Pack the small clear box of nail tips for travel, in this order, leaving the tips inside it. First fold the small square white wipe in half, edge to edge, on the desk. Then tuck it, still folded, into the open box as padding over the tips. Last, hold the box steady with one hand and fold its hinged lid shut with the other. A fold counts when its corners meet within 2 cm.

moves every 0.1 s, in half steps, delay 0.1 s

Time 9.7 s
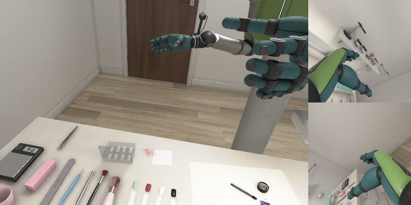C533 R513567463438506422422509562096t515488623i521606624m504606625r487607622l472604602e634584525 L527517313400495503503496600096t515512623i521394624m504394625r487393622l472396602e633581349

hold
Lm500502500
Li498500500m500519499r500511501l500502501
Li496500500m500544485r500542494l502524507
Li495500500m502555462r502564467l506554496
Lm502542456r503552448l507561468
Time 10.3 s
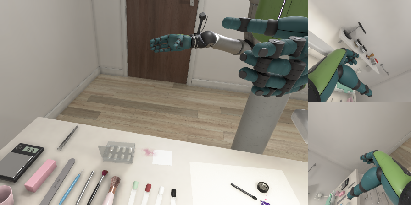C533 R513567463438506422422509562096t515488623i521606624m504606625r487607622l472604602e634584525 L527517313400495503503496600086t515512623i518395624m504427618r487422620l473410608e633581349

Li498500500m502518468l504538454
Ll502512463
Lm500501494l501500486
Li500501500m500500496r500499495l501500494
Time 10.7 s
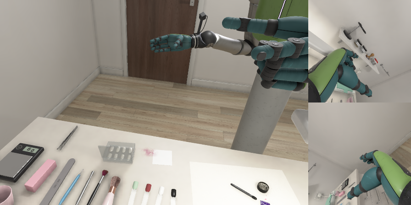C533 R513567463438506422422509562096t515488623i521606624m504606625r487607622l472604602e634584525 L527517313400495503503496600072t515512623i516395624m506456578r490461571l479461563e633581349

L498510506500500496500t500497501i500503501
L497524514500500489500t500490503i500509503m500500497r500499496l500500497
L494542526499500482500t499500500i499502501m500500499l500500499
L488558534497502475500t500499500i500501500e515500506
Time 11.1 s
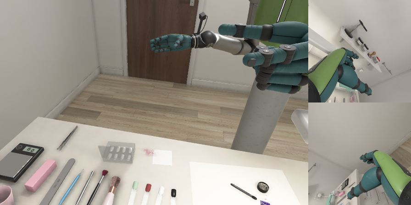C533 R513567463438506422422509562096t515488623i521606624m504606625r487607622l472604602e634584525 L526520315400500503503496600064t515507625i516400626m506456574r490460566l479461559e633581350

L487568538497502471500t500499500i500501500e516498502
L488570540498502469500t500489503i500509502m500500499r500500499l500499499e509500504
L486572544498502469500t500495500i500500499m500500501r500500501l500500501e502502505
L488574547496502466500l500500501e498502506
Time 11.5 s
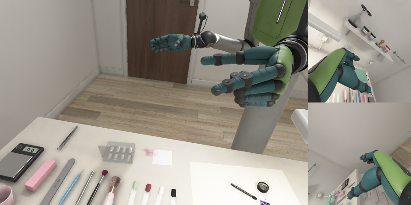C533 R513567463438506422422509562096t515488623i521606624m504606625r487607622l472604602e634584525 L524536324402522504504497600055t515503626i515408627m506456573r490460565l479461559e636581352

L490572546496502466500t500501499i500494498m500500501r500500501e491504505
L491570548498502467500t500498499i500495498e487504506
L490570550498502467500t500496500i500501498e483506506
L492568553496502466500t500496500i500500499e477508510
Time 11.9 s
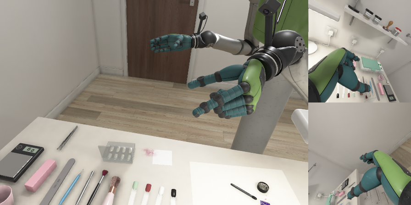C533 R513567463438506422422509562096t515488623i521606624m504606625r487607622l472604602e634584525 L522552334411545504504498600054t515501624i515407627m506456574r490460567l479461560e635582353

L493568553496502466500t500495500i500491498e473508513
L495568554497502464500t500492500i499500500m500500499r500500499l500500499e471510514
L497564555496502466500t500482500i500515501m500500497r500500497l500500498e467510517
L498562558498502467500t500497500i500506500m501500500r500500499l501500500e465510522
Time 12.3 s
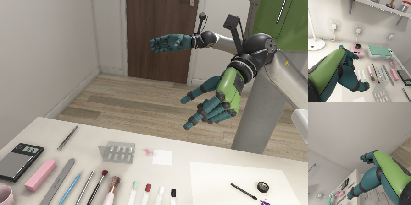C533 R513567463438506422422509562096t515488623i521606624m504606625r487607622l472604602e634584525 L521566344423564504505499600051t515495624i515401626m506456574r490460566l479461560e630584356

L498562558498502467500t500499500i500500498m500500501r500500501l500500501e464510524
L496564557496502466500i500499498e461510527
L496562552496500466500t500499500i500506499e461508527
L495558545498500467500t500497500i500501500
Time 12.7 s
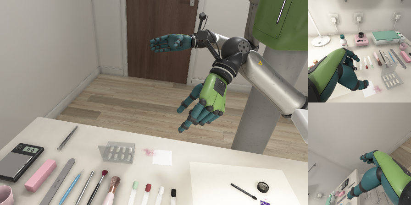C533 R513567463438506422422509562096t515488623i521606624m504606625r487607622l472604602e634584525 L522582358444582503506500600040t515489625i515412626m506456574r490460566l479461560e622586362

L490556535498502467500t501484498i501511500m500500498r500500498l500500498
L487554527496502466500t500499500i500502500m501500500r499500500l501500500
L485550520498500467500t499500500i500502499m500500501
L481548514498500467500t499503500i499502499m500500501r500500501l500500501
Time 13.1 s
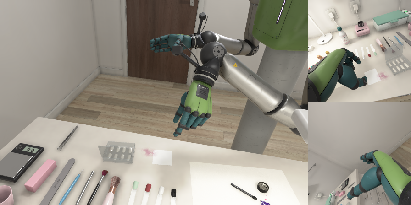C533 R513567463438506422422509562096t515488623i521606624m504606625r487607622l472604602e634584525 L520595366466594502507501600029t515482624i516419626m506456573r490460566l479461559e613588367

L480546507498500467500t500493499i500509499m500500499r500500499l500500499
L480546503497500464500t500499500i500502500m500501500r501500500l501500500e446492506
L480540501498500469500t500497500i500503500m500501500l501500500e449490503
L482532501499500476500t500503501i500499501m500500501l500500501
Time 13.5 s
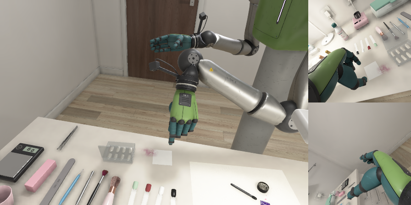C533 R513567463438506422422509562096t515488623i521606624m504606625r487607622l472604602e634584525 L517605367490600500507501600025t515481624i515424625m506457574r490460566l479461559e602587370

L488522502500500485500
Lt500502500r499500500
hold
L500500500500500500500
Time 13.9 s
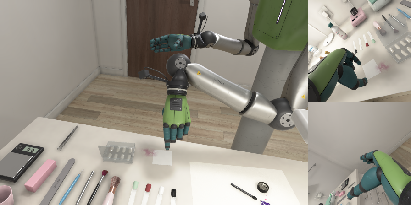C533 R513567463438506422422509562096t515488623i521606624m504606625r487607622l472604602e634584525 L515609367500600500506500600027t515483625i515423626m506457575r491460566l479461560e596585371

L500500500
hold
L499508497
L495524491
L492534488
L490538487500498500500
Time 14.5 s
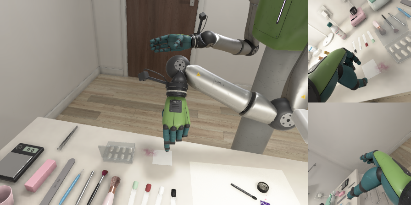C533 R513567463438506422422509562096t515488623i521606624m504606625r487607622l472604602e634584525 L515611367500600500507500600028t515483624i515423626m506457575r490460566l479461560e596585371

L490538487
L491534490
L494524493
hold
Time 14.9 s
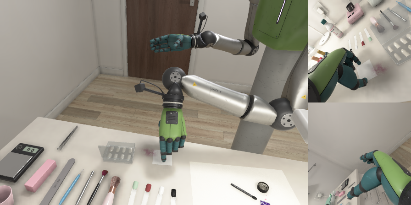C533 R513567463438506422422509562096t515488623i521606624m504606625r487607622l472604602e634584525 L513619364500600500506500600028t515483624i515423626m506457575r490460566l479461560e597586372

hold
hold
L500502500
L500504500
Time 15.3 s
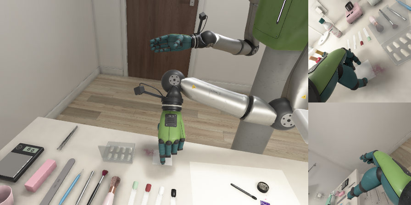C533 R513567463438506422422509562096t515488623i521606624m504606625r487607622l472604602e634584525 L513621364500600500506500600028t515483624i515423626m506457575r490460566l479461560e597586372

L500506500
L500508500
L500508500
L500508500
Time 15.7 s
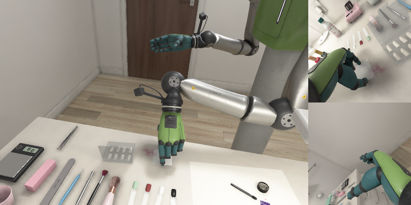C533 R513567463438506422422509562096t515488623i521606624m504606625r487607622l472604602e634584525 L512622364500600500506500600027t515483624i515424626m506457575r490460566l479461560e597586372

hold
hold
Li500500499
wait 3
L502506501t501500501i500500501
hold
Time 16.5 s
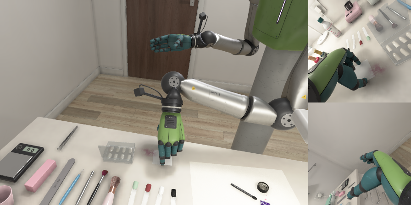C533 R513567463438506422422509562096t515488623i521606624m504606625r487607622l472604602e634584525 L512622364499600500506500600027t514482624i515424625m506457575r490460566l479461560e597586372

L504506502501500498500
Lt502500500
L502508501
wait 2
Lt500498500i500502500
hold
Lt500497500i500503500
Lt500492499i501509499m500500499r500499499l500500499
Lt501484497i502516497m500500497r500500497l501500497
Lt501484497i502517497
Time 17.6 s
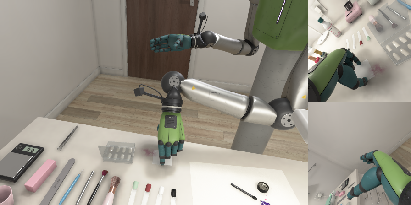C533 R513567463438506422422509562096t515488623i521606624m504606625r487607622l472604602e634584525 L512622364500600500506500600025t515480625i515425626m506457574r490460566l478461560e597586372

L502506501t500490498i501511498m500500497r500500497l501499497
Lt500497500i500502500m500500497r500500497l501500497
Lt499501501i499498501m500500497
Lt499503501i499496501m500500497r500500497l500500498
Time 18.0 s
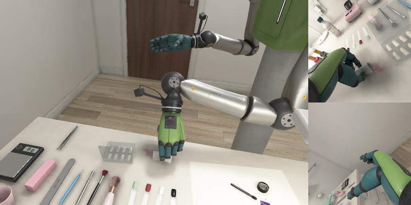C533 R513567463438506422422509562096t515488623i521606624m504606625r487607622l472604602e634584525 L513622364500600501506499600003t516466622i517441623m506457570r490460562l479460556e597586372

Lt499503501i499497501m500500497r500499498
Lt499504501i499497501m500500498r500499499
L502504501501498498500t499505502i499495502m500500501r500499501l500500501
L503504499503498499500m500499504r500501503l500500502
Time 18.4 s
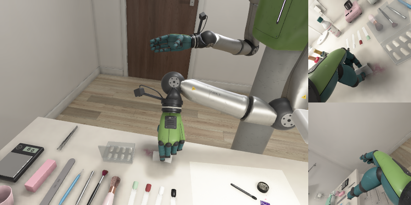C533 R513567463438506422422509562096t515488623i521606624m504606625r487607622l472604602e634584525 L513622364500600501506499600004t516467623i516439623m507456567r490460560l479460554e597586372

L503506499t499505502i499494502m500500505r500500506l500499504
L503508499503500499500t499501501i499498501m500500506l500501505
Lt500496499i500501500l501501503
Lt501488497i501508498m499500500r500500499l501500500
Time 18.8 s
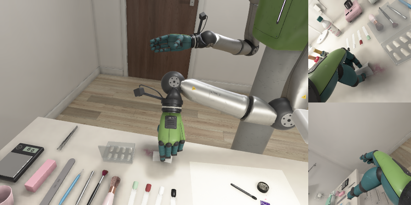C533 R513567463438506422422509562096t515488623i521606624m504606625r487607622l472604602e634584525 L513622364500600502505498600007t515470624i516438624m507457572r490460565l478460558e597586372

L502508501503500499500t502477492i503519493m500500497r500500497l501500497
Lt503472488i505527488
L500504500i504520490m500500497r500500497l500500497
L500504500501500498500t502481492i503518492m500500497r500500497
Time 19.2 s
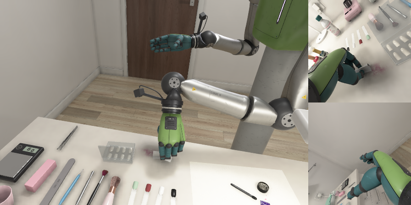C533 R513567463438506422422509562096t515488623i521606624m504606625r487607622l472604602e634584525 L513622364500600503505497600000t516459622i517445622m507457571r490460563l479461557e597586372

Lt502483493i503516493m500500497l501499498
Lt501486494i502514494m500500497r500500497l501499498
Lt499489496i498511496m500500497l500499498
Lt500491497i500510497m500500497r500499497l500500498
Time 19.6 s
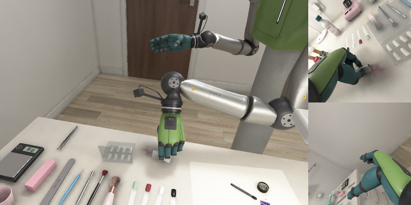C533 R513567463438506422422509562096t515488623i521606624m504606625r487607622l472604602e634584525 L513622364500600503505497600000t517459622i519445623m507456568r490460561l479460555e597586372

L500500500500500500500i500509497
L502502501498500499500t500497499i500504499m500500502r500500501l501501501
L504502500496500500500t500506501i499495501r500501506l500501502
L506500500495500507500t499511502i498490502m500500507r500501505l500501506
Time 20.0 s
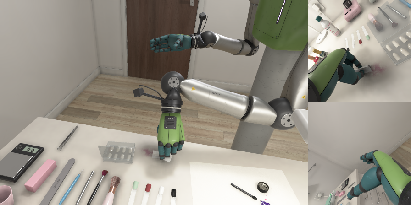C533 R513567463438506422422509562096t515488623i521606624m504606625r487607622l472604602e634584525 L512622364500600503505497600000t515460622i517445623m507457565r491459558l479460553e597586372

L506496500498500514500t499512502
L509494499501500524500t499511502i498490502m500499504r500500502
L512490498501500530500t500505501m500500502r500500502l500500502
L514488497502500533500t501501500i500498500m500500502
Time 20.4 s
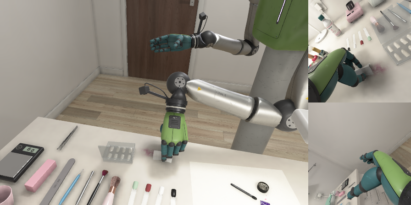C533 R513567463438506422422509562096t515488623i521606624m504606625r487607622l472604602e634584525 L513621364490599501505500600010t514471624i515435625m507456572r491460563l479461558e603587372

L512490498504500534500i500501500r499500502
L512494498503500536500
L511500500501500535500t500499500e562500486
L509506499501500535500
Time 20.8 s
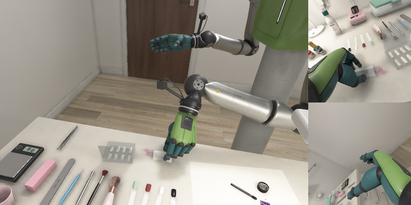C533 R513567463438506422422509562096t515488623i521606624m504606625r487607622l472604602e634584525 L515619363465594502505500600012t515472624i515434626m507456574r490460566l479461559e616588370

L506510500503500536500i500501500
L506512500504500534500
L508512501502500533500
L506510500501500529500
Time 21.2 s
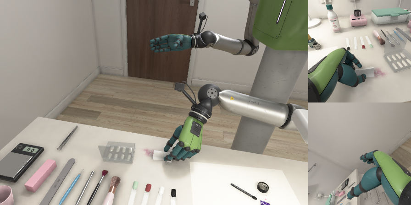C533 R513567463438506422422509562096t515488623i521606624m504606625r487607622l472604602e634584525 L516620363445584503505500600011t515472624i515434626m507456574r490460566l479461560e628588369

L506508502502502522500
L502506501502502512500
L503502499500500504500
hold
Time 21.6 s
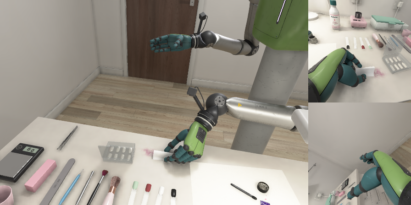C533 R513567463438506422422509562096t515488623i521606624m504606625r487607622l472604602e634584525 L516622363430571505506499600011t515472624i515435626m507456574r490460566l479461560e635587369

L500500500
Lt500497500i500503500
L498498499t500496499i501506499r500499499l500500499
L499496497t500499500i500502500r500499500
Lt500498500i500501500l501500500
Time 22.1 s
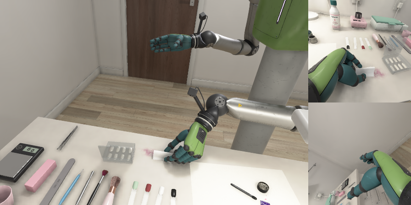C533 R513567463438506422422509562096t515488623i521606624m504606625r487607622l472604602e634584525 L516622363430571504506500600009t515470624i515436626m507456574r490460566l479461560e635587369

L500500500500498500500t500497499i500504499m500500499
Lt500498500i500502500m499500500l500500501
Lt500498499i501503499
Lt500502501i500499501m500500501
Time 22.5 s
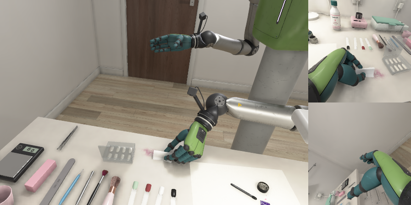C533 R513567463438506422422509562096t515488623i521606624m504606625r487607622l472604602e634584525 L516621363430571504505500600003t515467624i516441625m506456573r490459566l479461559e635587369

Lt500501500i500501500
Lt500496499i500505499m500500499r500500499l501500498
Lt500498500i500502500m499500500r500501500l501500500
Li500501500
Lt500497500i501504499m500500499r500500499l500500499
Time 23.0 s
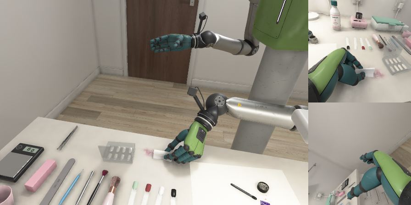C533 R513567463438506422422509562096t515488623i521606624m504606625r487607622l472604602e634584525 L516621363430571504505500600000t515465623i516444625m506456574r490460565l479461559e635587369

Lt500494499i501507498m501500497r500500497l500500497
Ll501500497
Lt500496499m500500497r500500497l501499497
Lt500496499i500504499m500500497r500500497
Lm500500497l500500498
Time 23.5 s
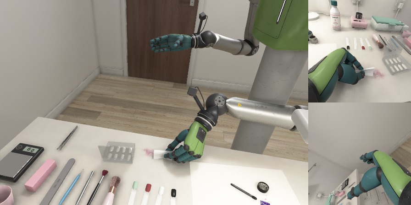C533 R513567463438506422422509562096t515488623i521606624m504606625r487607622l472604602e634584525 L516621363430571504505500600000t515462624i517448624m506456571r490460563l479461557e635587369

Lm500500497r500500497l500500498
Lt501495499i501504499m500500497
Lm500500497r500499498l500499498
hold
Lt500494498i500505498m500499498r500499499l500499499
Lr500499499
Li501505498
Lr500498499
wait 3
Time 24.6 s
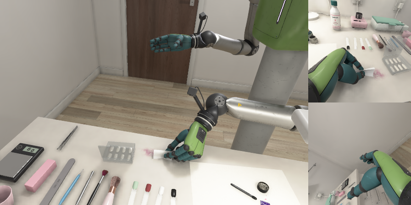C533 R513567463438506422422509562096t515488623i521606624m504606625r487607622l472604602e634584525 L516621363430571504505500600000t515462624i517448625m506455564r490457557l478459552e635587369

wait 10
L500484500e499498491
L499470502498500499500
L498468510489498495500
L496474520480496490500e468506504
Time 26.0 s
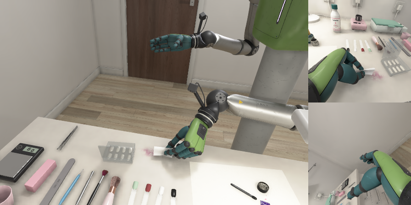C533 R513567463438506422422509562096t515488623i521606624m504606625r487607622l472604602e634584525 L516617363430571502505501600000t515462624i517448625m506455564r490457557l478459552e634587368

L494484526474494485500e454504496
L492492525470494484500e448506505
L491498527471494482500e448506511
L492498529471494482500e443502507
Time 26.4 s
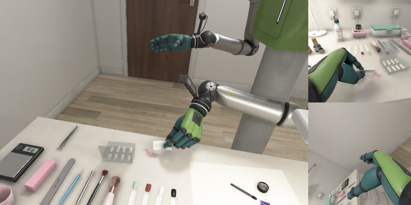C533 R513567463438506422422509562096t515488623i521606624m504606625r487607622l472604602e634584525 L515614368439578485502520598000t515462624i517448625m506455564r490457557l478459552e626588369

L493498527470494484500e440500504
L493500527470494484500e446500515
L491500527469492481500e452502528
L491500527470492484500
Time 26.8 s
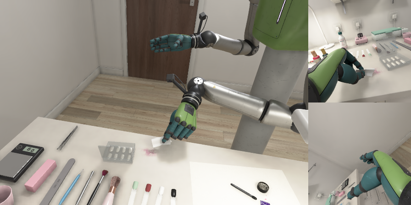C533 R513567463438506422422509562096t515488623i521606624m504606625r487607622l472604602e634584525 L514614373450579464502542591000t515462624i517448625m506455564r490457557l478459552e614588371

L493500527470494484500
L493500527471494482500
L493500527471494482500
L493500527470494484500
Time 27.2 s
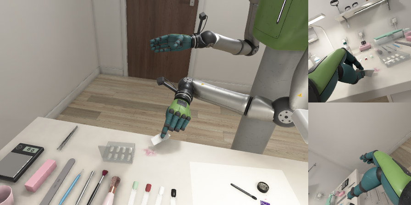C533 R513567463438506422422509562096t515488623i521606624m504606625r487607622l472604602e634584525 L513614378463575445504561579000t515462624i517448625m506455564r490457557l478459552e605588379

L493502527470494484500
L491504527472494484500
L491506527472494484500
L493512527474494485500
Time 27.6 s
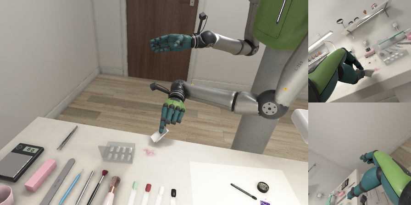C533 R513567463438506422422509562096t515488623i521606624m504606625r487607622l472604602e634584525 L512614384475564428509576564000t515462624i517448625m506455564r490457557l478459552e597587386

L498520521483496489500e465488522
L500526515493498495500e471490508
L501528507e481492505
L501526507e487494510
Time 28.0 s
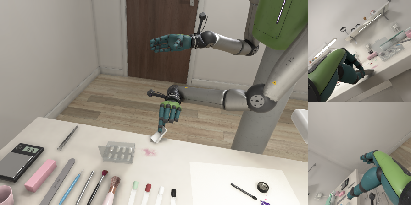C533 R513567463438506422422509562096t515488623i521606624m504606625r487607622l472604602e634584525 L512618388480557420513582556000t515462624i517448625m506455564r490457557l478459552e590584391

L503526508e491496511
L501524507e491496511
L500514504
hold
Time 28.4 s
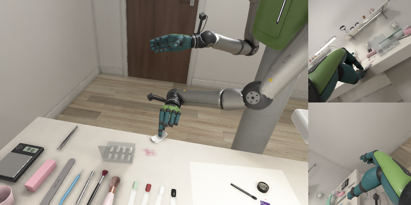C533 R513567463438506422422509562096t515488623i521606624m504606625r487607622l472604602e634584525 L512623389480557420513582556000t515462624i517448625m506455564r490457557l478459552e587583394

hold
hold
L499500497499500497500
L497502497
L497502497498498499500t500496499i500503499m500500502r500501502l501500501
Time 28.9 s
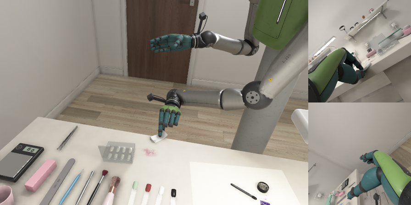C533 R513567463438506422422509562096t515488623i521606624m504606625r487607622l472604602e634584525 L512624389481557420514582556000t515462624i517448625m506455564r490457557l478459552e587583394

L500500500t500501500i499497500m500501505r499500504l500500503
L500498500500500500500t500506501i499491501m500501508r500501504l501503505
L500498500t500504501i499493501m500500504r500501503l500502506
L500496500t500508501i499490501m500500502r500500502
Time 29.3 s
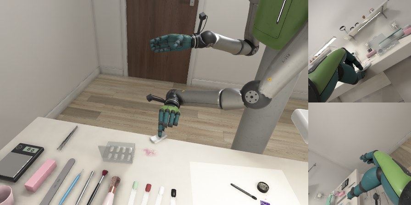C533 R513567463438506422422509562096t515488623i521606624m504606625r487607622l472604602e634584525 L512624389482557420514582555000t515463624i516445625m506456569r490458561l478460555e586583394

Lt500502500i499497500m500500502r500500502l500500502
L500496500t500507500i499493500m500500502r500500502
L500496500m500500502r500500502
Lm500500502r500500502
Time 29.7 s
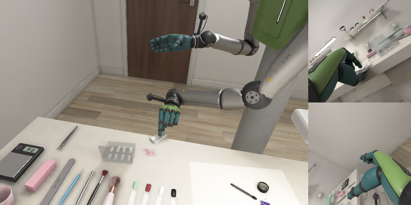C533 R513567463438506422422509562096t515488623i521606624m504606625r487607622l472604602e634584525 L512623389481557420514582556010t515471625i515436626m506456573r490459564l478461559e587583394

Lr500501501
Lr500501501
Lr500501501
Lt500498500i500502500
L500502500
L501504503t500496500i500504500
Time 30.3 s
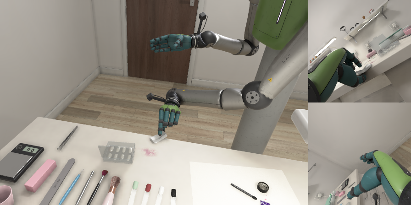C533 R513567463438506422422509562096t515488623i521606624m504606625r487607622l472604602e634584525 L512623389481557420514582555013t515473625i515434626m507456575r490460566l478461559e587583394

L501504503t500496499i500505499m500500499
L499504502t501493498i501507498m500500497r500500497l501499498
Lt500499500i500501500m500501500r500500501l500500501
Lr500500501l500500501
